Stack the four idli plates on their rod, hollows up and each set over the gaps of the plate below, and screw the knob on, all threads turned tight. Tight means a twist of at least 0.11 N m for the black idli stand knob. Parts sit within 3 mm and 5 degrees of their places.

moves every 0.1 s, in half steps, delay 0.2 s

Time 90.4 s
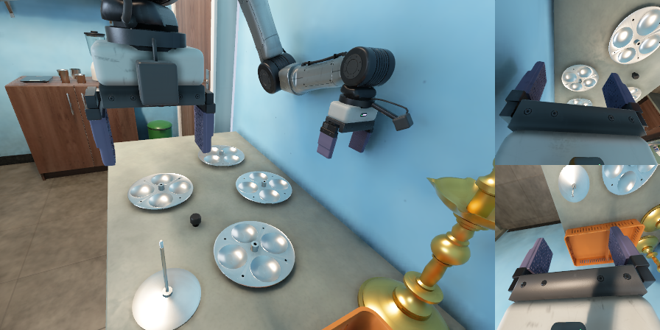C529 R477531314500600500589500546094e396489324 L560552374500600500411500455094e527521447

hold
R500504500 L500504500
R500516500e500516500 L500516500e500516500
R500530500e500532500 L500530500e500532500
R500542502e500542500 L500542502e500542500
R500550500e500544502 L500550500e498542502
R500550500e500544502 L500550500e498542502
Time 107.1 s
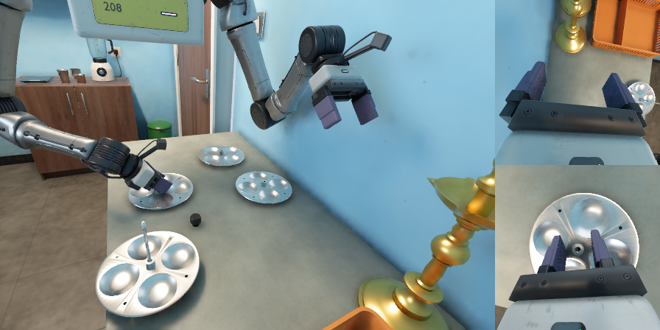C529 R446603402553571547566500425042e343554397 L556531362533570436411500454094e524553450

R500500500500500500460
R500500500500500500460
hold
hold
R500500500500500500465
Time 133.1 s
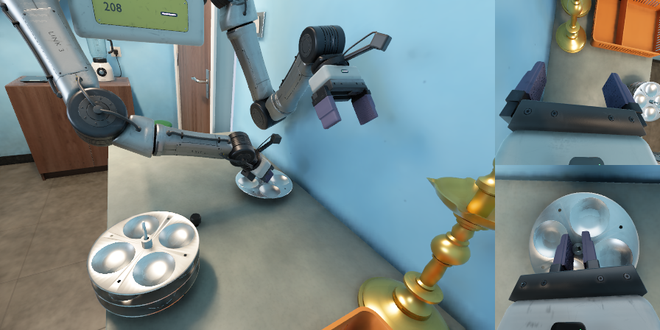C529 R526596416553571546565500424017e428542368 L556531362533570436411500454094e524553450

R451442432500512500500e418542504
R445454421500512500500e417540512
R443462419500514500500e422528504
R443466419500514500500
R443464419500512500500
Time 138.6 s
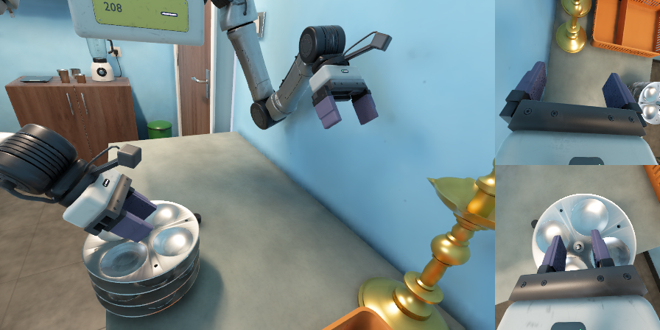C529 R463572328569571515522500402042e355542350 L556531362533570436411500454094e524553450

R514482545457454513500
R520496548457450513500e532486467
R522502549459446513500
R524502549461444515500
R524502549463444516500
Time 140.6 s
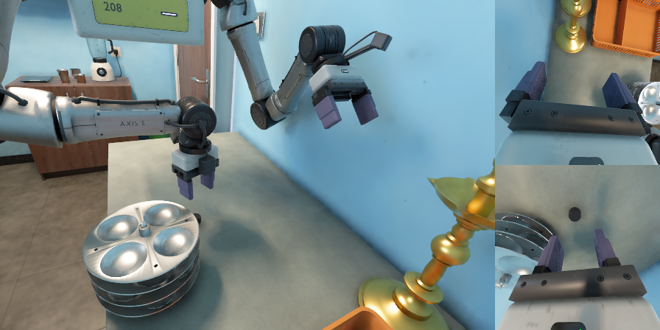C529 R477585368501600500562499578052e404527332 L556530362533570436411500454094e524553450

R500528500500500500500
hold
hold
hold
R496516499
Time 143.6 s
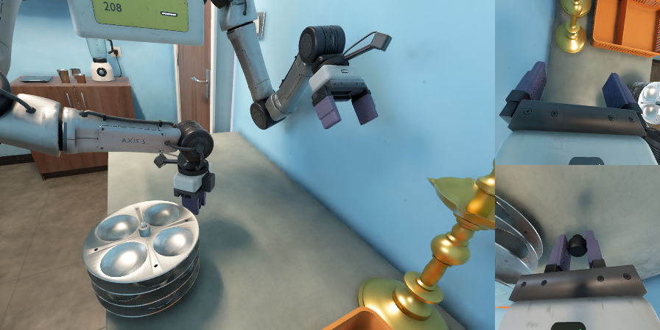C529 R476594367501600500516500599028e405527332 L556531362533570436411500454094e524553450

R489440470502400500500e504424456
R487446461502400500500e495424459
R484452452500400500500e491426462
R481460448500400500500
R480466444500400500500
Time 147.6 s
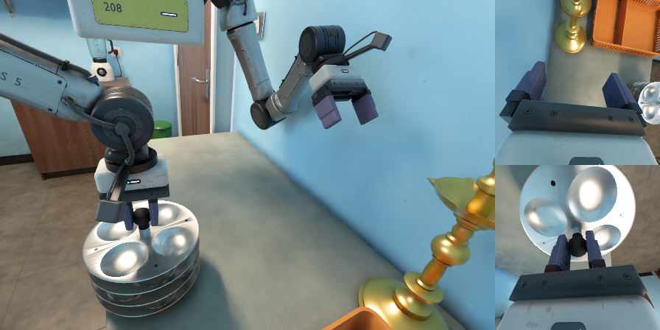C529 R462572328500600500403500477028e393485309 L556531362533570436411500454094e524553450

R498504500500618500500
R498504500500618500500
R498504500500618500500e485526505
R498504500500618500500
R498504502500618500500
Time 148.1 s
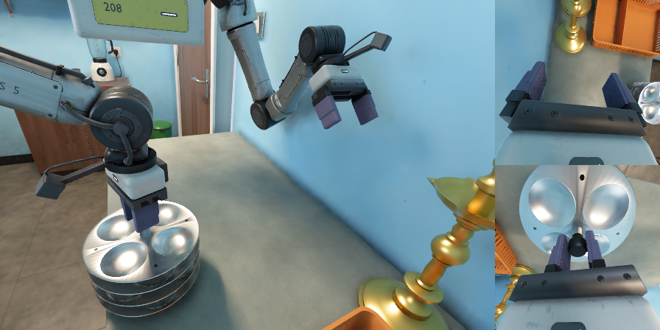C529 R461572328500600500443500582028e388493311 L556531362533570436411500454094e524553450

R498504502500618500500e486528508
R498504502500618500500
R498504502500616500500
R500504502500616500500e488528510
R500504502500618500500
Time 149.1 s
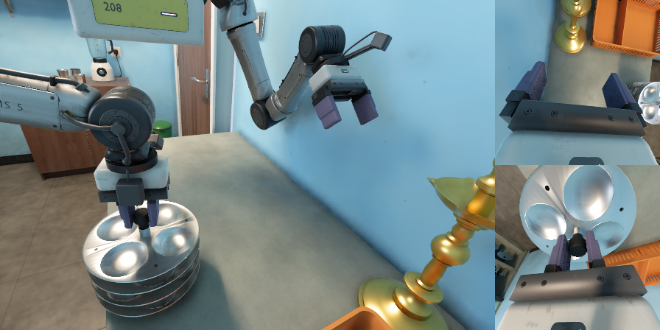C529 R462572328500600500599500510028e383507316 L556530362533570436411500454094e524553450

R502504500500608500511
R500504500500568500500
R500504502500526500500
hold
hold
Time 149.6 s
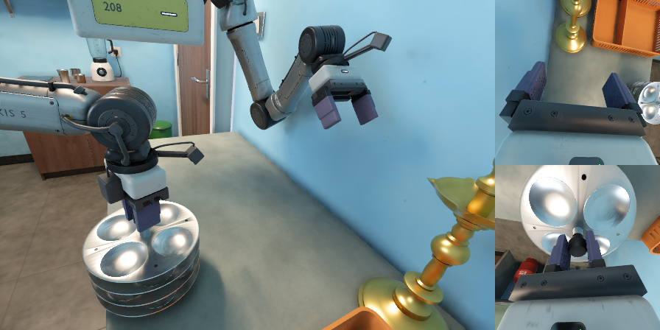C529 R462572328500600500574500432028e381514319 L556531362533570436411500454094e524553450

hold
R500500498500492500500
R500498498500452500500
R498496498500408500500e505470483
R496496497500388500500
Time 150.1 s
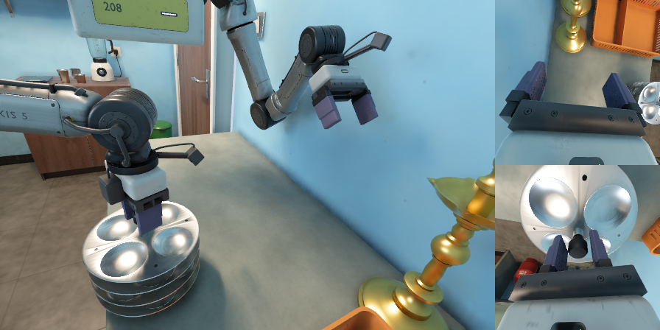C529 R462572328500600500578500437039e381514320 L556531362533570436411500454094e524553450

R498498498500386500500
R500500500500386500500e509468485
R500500500500384500500
R500500500500386500500
R500500500500386500500e512470490
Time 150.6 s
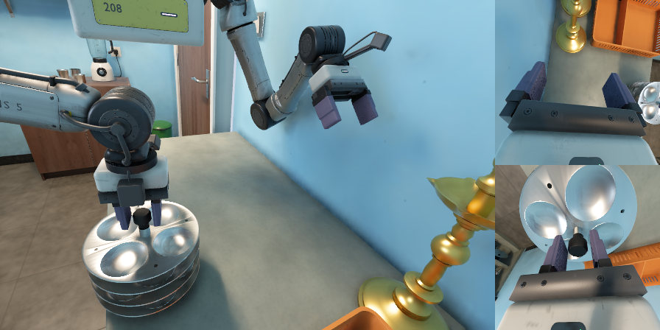C529 R462572328500600500593500536039e383506315 L556531362533570436411500454094e524553449

R500500500500384500500
R500500500500384500500
R500502502500386500500e514472490
R502500500500386500500
R500498498500384500500
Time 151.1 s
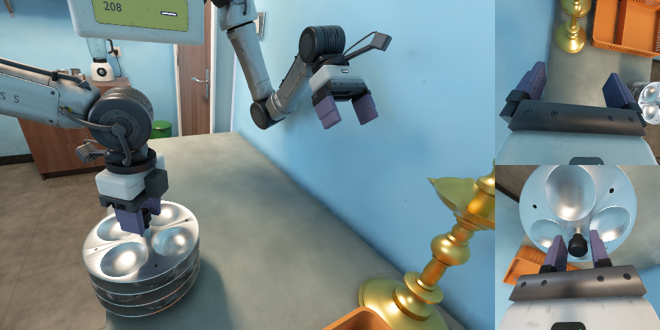C529 R461572328500600500511500599039e386499313 L556531362533570437411500454094e524553450

R500498500500384500500
R500500500500386500500e513474494
R500500500500384502500
R500500500500384500500
R500500500500386500500e513476496
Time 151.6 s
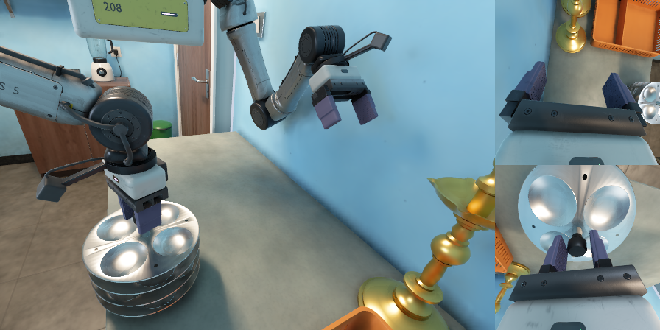C529 R462572328500600500417500556039e389491311 L556531362533570436411500454094e524553450

R500500502500386500500
R500498500500384500500
R500500500500384500500e515474497
R500500500500384500500
R500500500500384500500
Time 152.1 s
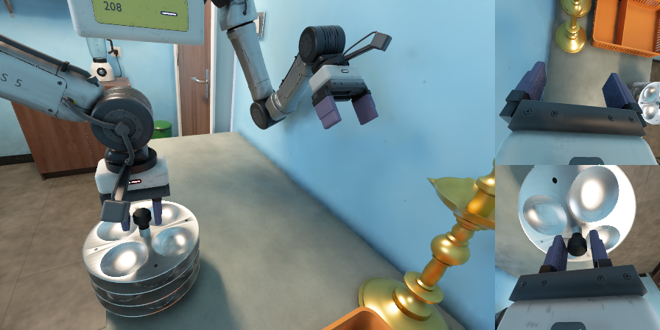C529 R461572328500600500412500452039e393485310 L556531362533570436411500454094e524553450

R500500500500394500500
R500500500500434500500
R502500500500476500500
R500500500
hold
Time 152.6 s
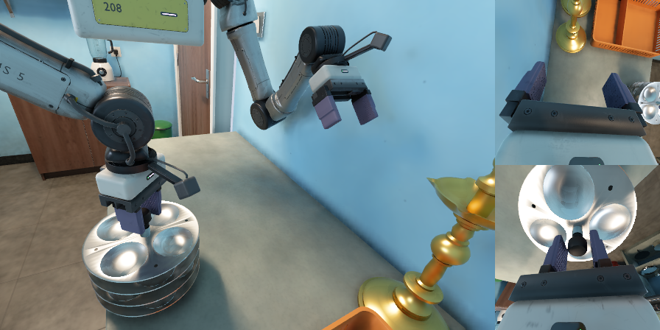C529 R462572328500600500478500402039e396480309 L556531362533570436411500454094e524553450

R500500500500502500461
R500500500
R500500500500500500500
hold
hold
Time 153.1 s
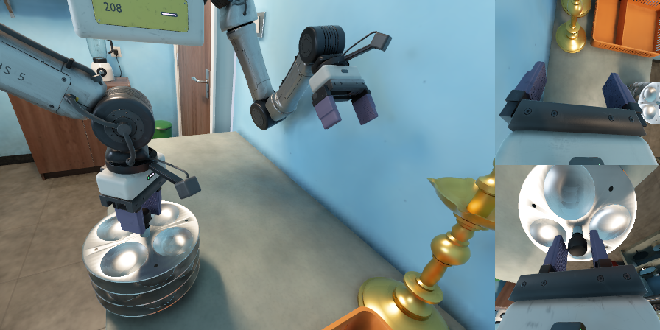C529 R462572328500600500478500403039e396480309 L556531362533570436411500454094e524553450

hold
hold
hold
R500500500500508500500
R500502500500548500500e500502500
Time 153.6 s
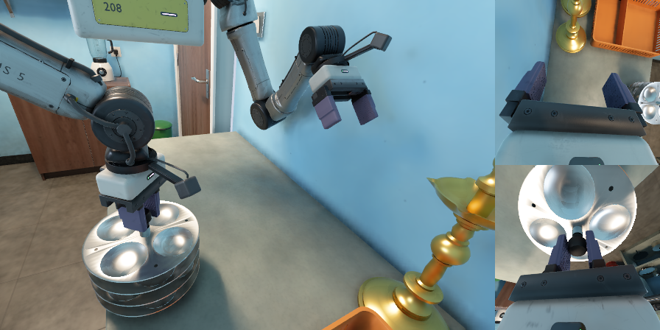C529 R462572328500600500478500402028e396480309 L556531362533570436411500454094e524553450

R500504500500592500500
R500504500500612500500
R500504500500616500500
R498504500500616500500
R498504498500616500500e485524503
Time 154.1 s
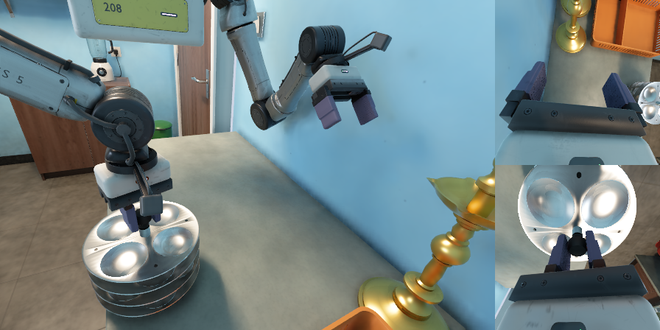C529 R462572328500600500422500438028e395483309 L556531362533570436411500454094e524553449

R498504498500616500500
R498504500500616500500
R498504500500618500500e487524504
R498504500500616500500
R498504500500616500500
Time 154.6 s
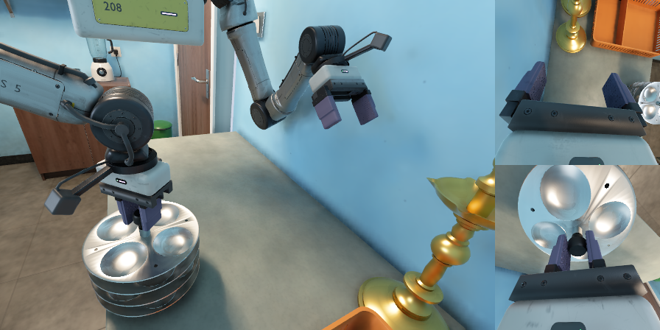C529 R462572328500600500409500541028e390490310 L556531362533570437411500454094e524553450

R496504499500618500500e489524506
R496504499500616500500
R496504499500616500500
R498504502500616500500
R498504502500616500500
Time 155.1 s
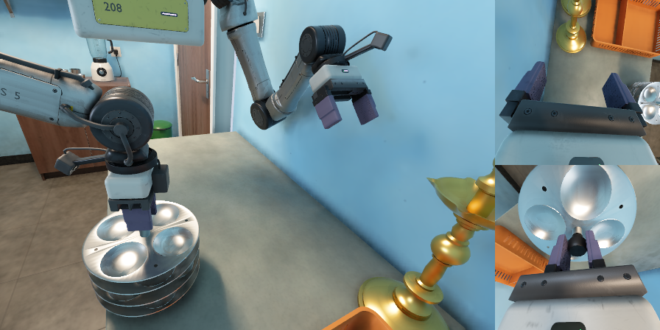C529 R462572328500600500505500600028e386497312 L556530362533570436411500454094e524553450

R498504502500616500500e490528510
R498504502500616500500
R498504502500618500500
R498504502500616500500e490528512
R498504502500616500500
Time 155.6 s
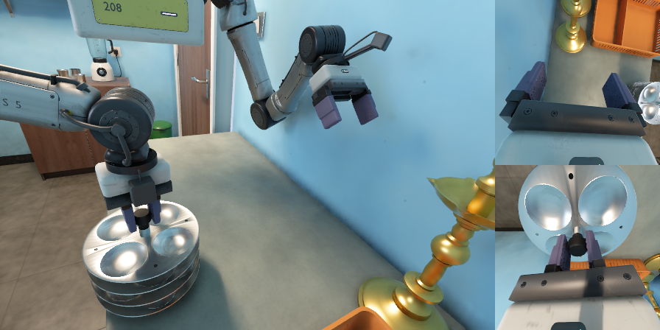C529 R462572328500600500586500551028e384504314 L556531362533570436411500454094e524553450

R500504502500616500500
R500504502500616500500e491532515
R500504502500608500511
R500504502500568500500
R500504502500526500500
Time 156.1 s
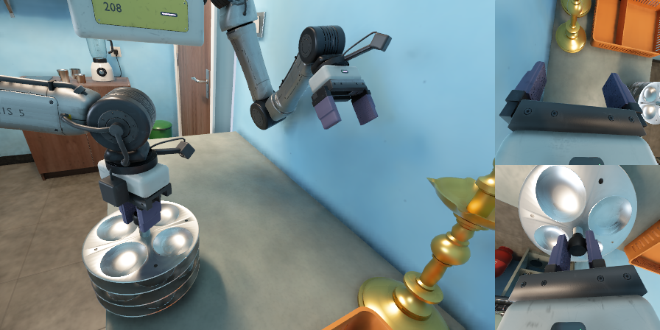C529 R462572328500600500585500448028e382512318 L555531362533570436411500454094e524553450

L500500500
hold
hold
R500500500500492500500
R500498500500452500500
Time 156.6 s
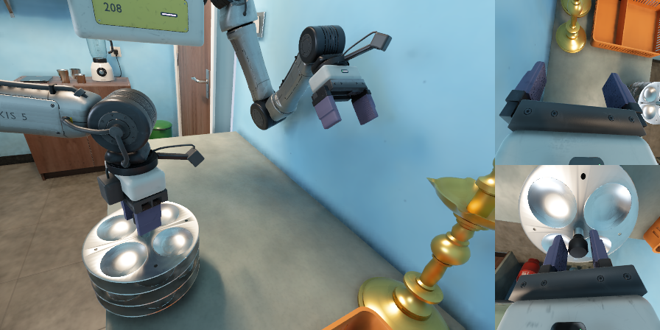C529 R462573328500600500573500432039e381515320 L556531362533570436411500454094e524553449

R500496498500408500500e505470485
R498496498500388500500
R498498498500386500500e507464483
R500500502502386500500
R500500500500384500500
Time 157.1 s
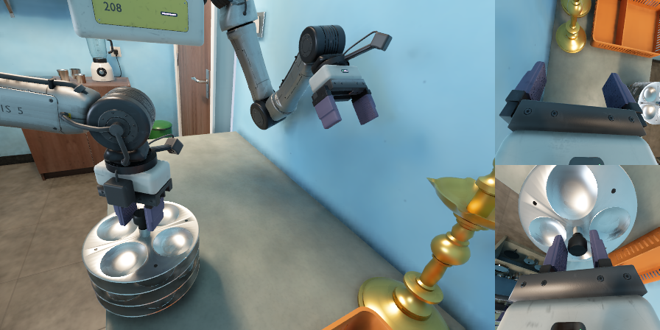C529 R461572328500600500600500493039e382510317 L556530362533570436411500454094e524553450

R500500500500384500500e510470488
R500500500500384500500
R500500500500386500500
R500500500500386500500e514472490
R500500500500386500500
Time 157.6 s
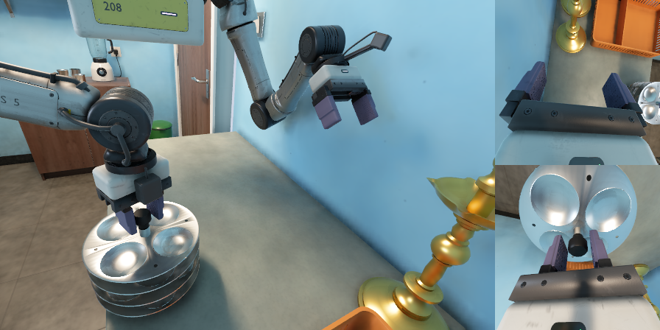C529 R461572328500600500542500591039e385500313 L556531362533570436411500454094e524553450

R500500500500384500500
R500500502500384502500e516472493
R502498500500386500500
R502498498500386500500
R500500500500384500500e513474494
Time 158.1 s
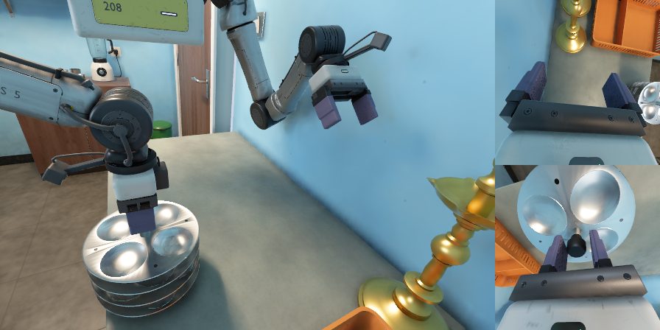C529 R462572328500600500439500579039e389493311 L556530362533570436411500454094e524553450

R500500500500384500500
R500500500500386500500
R498500500500386500500e515476497
R500500500500386500500
R500500500500384500500
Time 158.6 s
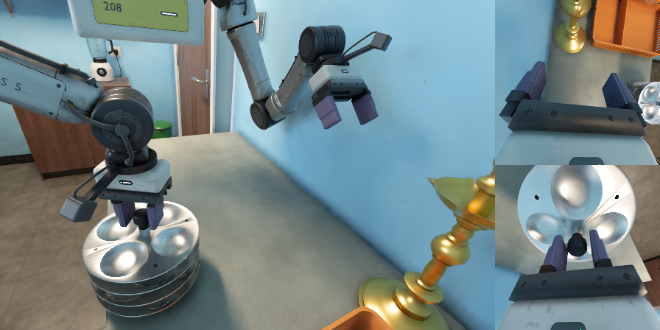C529 R461572328500600500400500494039e391488310 L556531362533570436411500454094e524553450

R500500500500384500500
R500500500500386500500e516478499
R500500500500392500500
R500500500500432500500
hold
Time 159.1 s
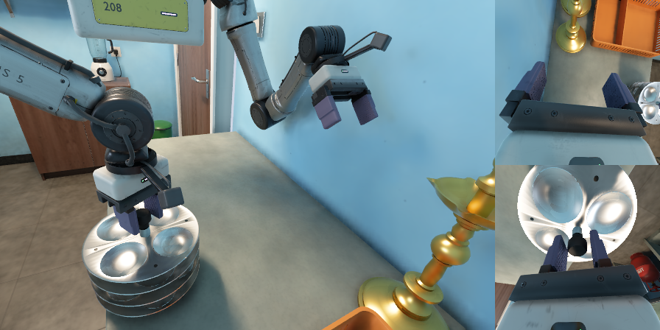C529 R461572328500600500459500409039e395482309 L556531362533570436411500454094e524553450

hold
R500500500500500500500
hold
hold
R500500500500500500461
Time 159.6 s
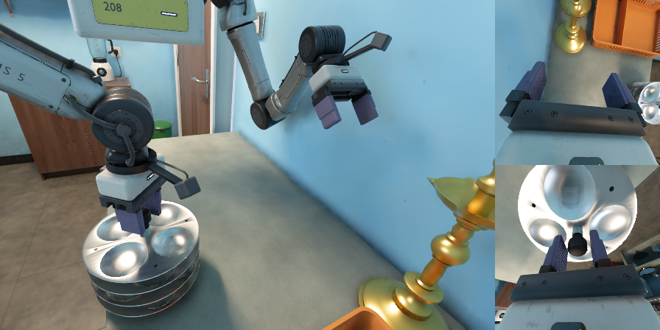C529 R462572328500600500478500402039e396480309 L556531362533570436411500454094e524553450

hold
hold
hold
hold
hold
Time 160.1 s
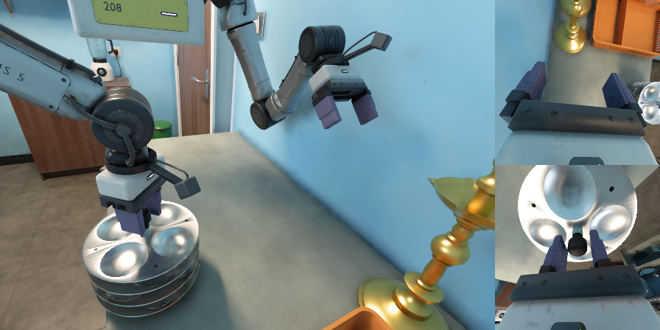C529 R462572328500600500478500402036e396480309 L556531362533570436411500454094e524553450

hold
hold
R500500500500508500500
R500502500500550500500
R500504500500592500500e492514501
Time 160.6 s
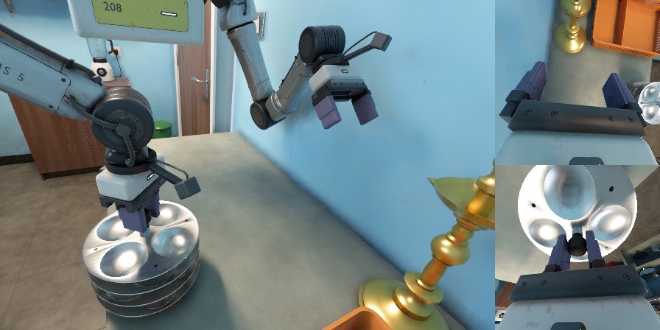C529 R462572328500600500477500403028e396480309 L556531362533570436411500454094e524553450

R500504500500612500500
R500504500500616500500
R500504500500616500500
R498504500500616500500e487524504
R498504500500616500500
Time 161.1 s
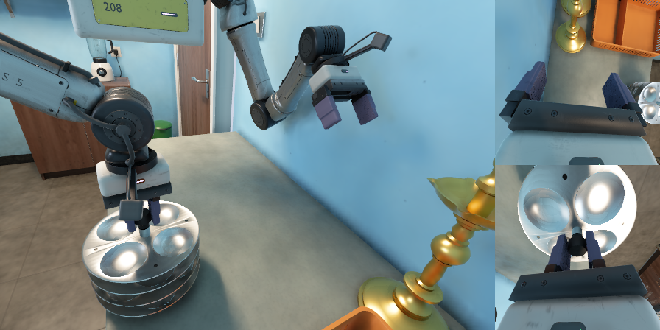C529 R462572328500600500410500457028e394484309 L556531362533570436411500454094e524553450

R498504500500616500500
R498504500500616500500e487524504
R498504500500616500500
R498504500500616500500
R498504500500616500500e487524506
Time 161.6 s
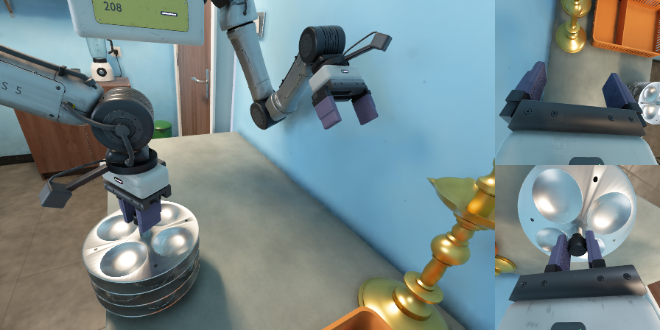C529 R462572328500600500427500568028e389492311 L556531362533570436411500454094e524553450

R498504500500616500500
R498504500500616500500
R498504500500616500500
R498504502500618500500e488524508
R498504502500616500500
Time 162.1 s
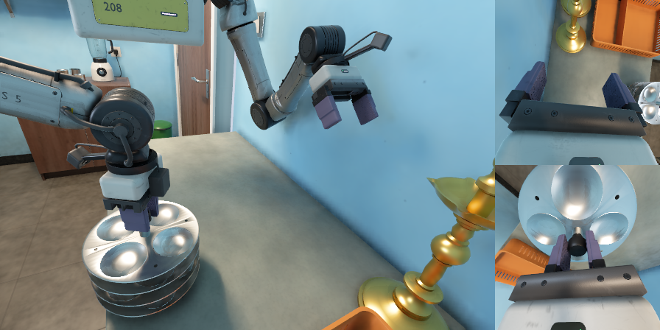C529 R462572328500600500516500599028e387498312 L556531362533570436411500454094e524553450

R498504502500616500500
R498504502500616500500
R498504502500616500500e490530512
R498504502500616500500
R498504502500616500500
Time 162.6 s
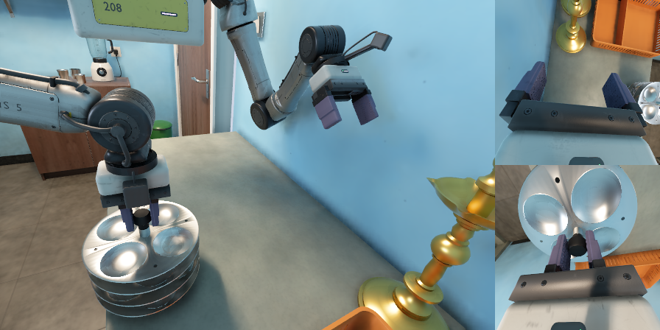C529 R462572328500600500595500531028e383506315 L556531362533570436411500454094e524553450

R500504502500616500500e493532517
R500504502500608500511
R500504502500568500500
R500504502500524500500
hold
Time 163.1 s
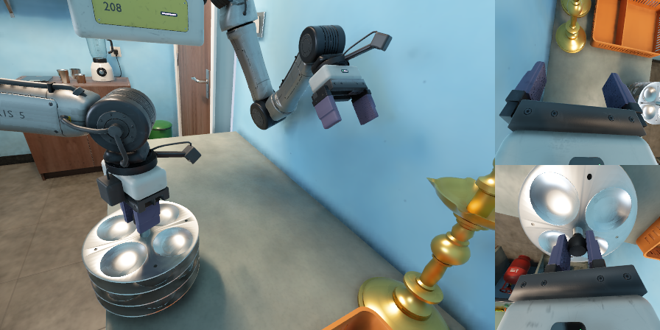C529 R462572328500600500576500435028e381514319 L556531362533570436411500454094e524553450

hold
hold
R500498500500492500500
R500498500500452500500
R500496498500408500500e507470483
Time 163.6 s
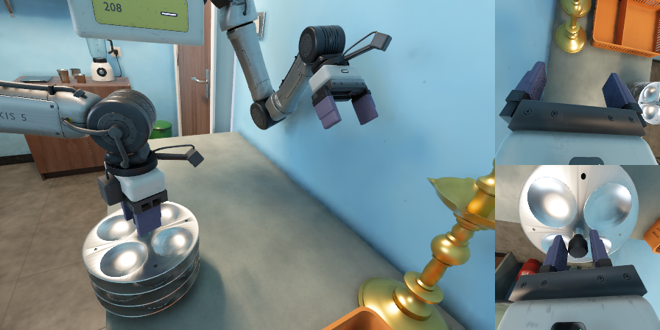C529 R461573328500600500575500433039e381515320 L556531362533570436411500454094e524553450

R500496498500388500500
R500498498500386500500
R500500502500386500500e509466485
R500500502500384500500
R500500500500384500500
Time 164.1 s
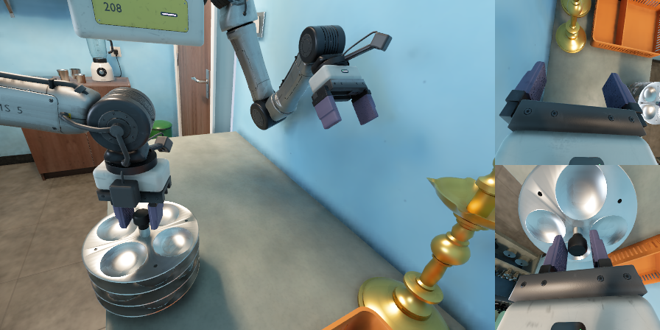C529 R462572328500600500599500514039e382509316 L556531362533570436411500454094e524553449

R500500500500384500500
R500500500500384500500e512468488
R500500500500386500500
R500500498500386500500
R500500500500384502500
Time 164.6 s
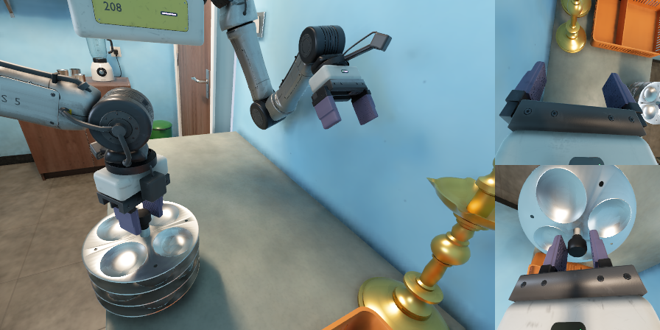C529 R461572328501600500532500595039e385500313 L556531362533570436411500454094e524553450

R500500500500386502500e516470491
R500498500500386500500
R500498500500384500500
R500500500500384500500e517472495
R500502500500384500500
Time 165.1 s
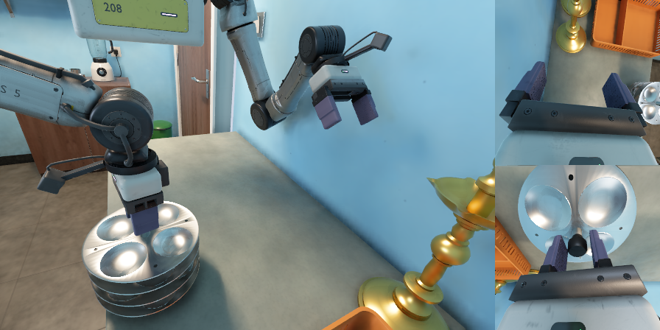C529 R461572328500600500431500572039e389493311 L556531362533570436411500454094e524553449

R500500500500386500500
R500500500500386500500
R500498500500384500500
R500500500500384500500e517472497
R500500500500384500500
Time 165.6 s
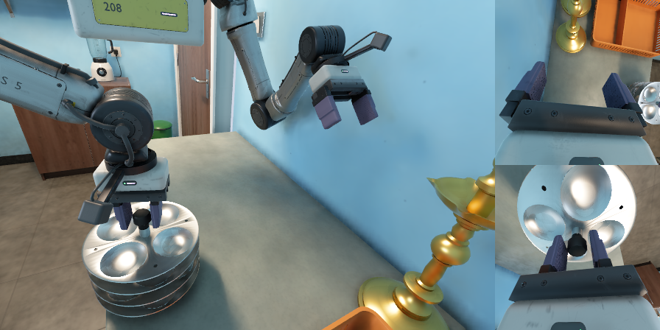C529 R461572328500600500404500472039e392487310 L556531362533570436411500454094e524553450

R500500500500386500500
R500500500500394500500
R500500500500434500500
R500498500500476500500
R500500500
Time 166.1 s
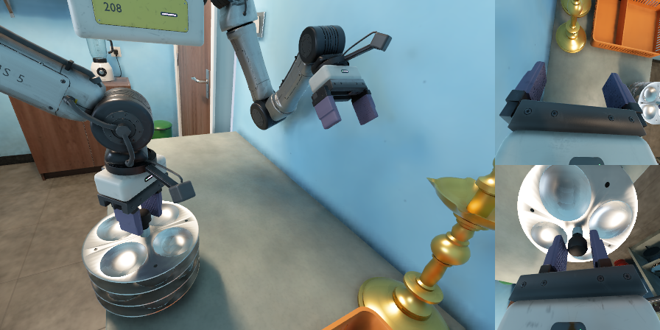C529 R462572328500600500473500404039e396481309 L556531362533570436411500454094e524553449

hold
R500500500500502500461
hold
hold
hold
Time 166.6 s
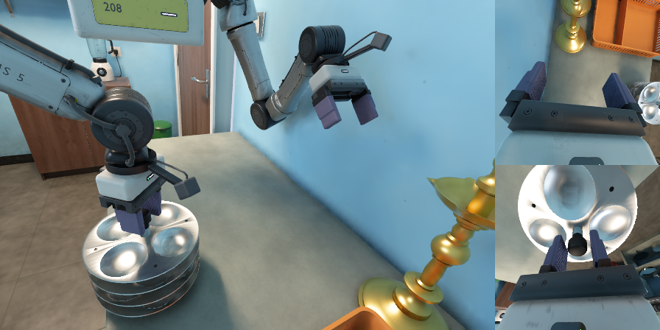C529 R462572328500600500478500403039e396480309 L556531362533570436411500454094e524553449

hold
hold
R500502500500508500500
R500502500500548500500
R500504500500590500500e494514501
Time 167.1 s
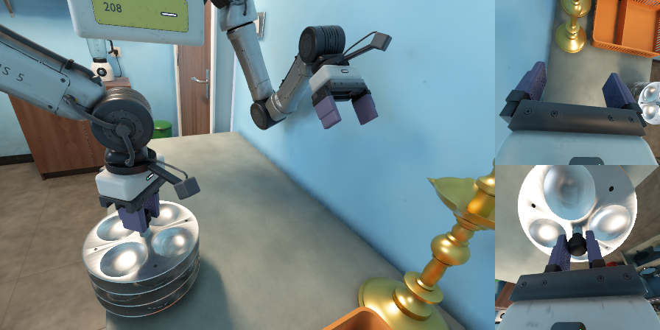C529 R461572328500600500477500403028e396480309 L556531362533570436411500454094e524553449

R500504500500612500500
R500504500500618500500
R500504500500616500500
R500504500500616500500e489524504
R500504500500616500500
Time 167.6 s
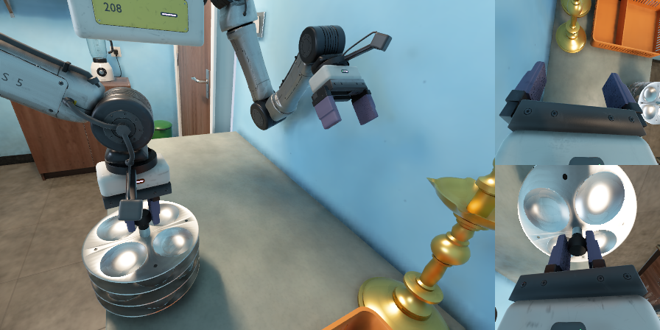C529 R462572328500600500410500457028e394484309 L556531362533570436411500454094e524553449

R498504500500616500500
R498504500500618500500e487524504
R498504500500618500500
R498504500500616500500
R498504500500616500500
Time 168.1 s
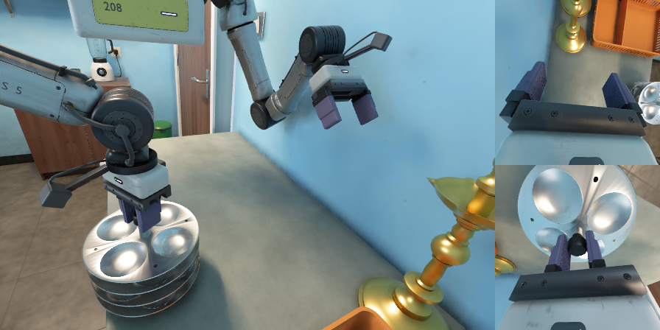C529 R462572328500600500427500568028e389492311 L556531362533570436411500454094e524553450

R498504500500616500500e488528508
R498504500500616500500
R498504500500618500500e488526508
R498504502500618500500
R498504502500616500500
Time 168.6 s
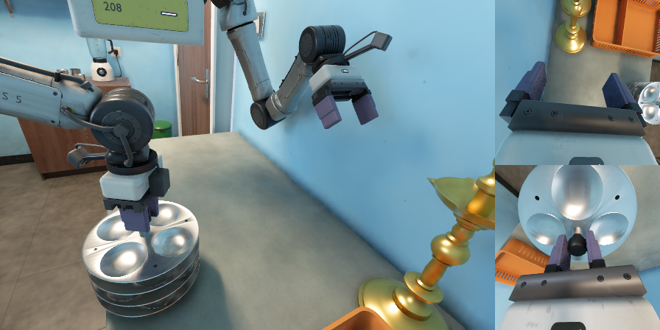C529 R462572328500600500516500599028e387498312 L556530362533570436411500454094e524553450

R498504502500616500500e488528510
R498504502500618500500
R498504502500616500500
R498504502500616500500e491530515
R500504502500618500500
